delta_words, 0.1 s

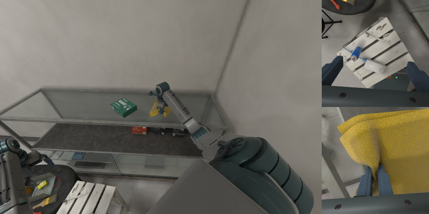R 8 562 652, -2 99 11, 27 -10 96, 9. L -625 627 252, 0 100 0, 75 0 67, 110. Camera 1617, 0 62 78, 100 0 0

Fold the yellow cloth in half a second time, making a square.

R right 6 up 35 away 17 tipleft 3 close 4 L right 0 tipaway 0
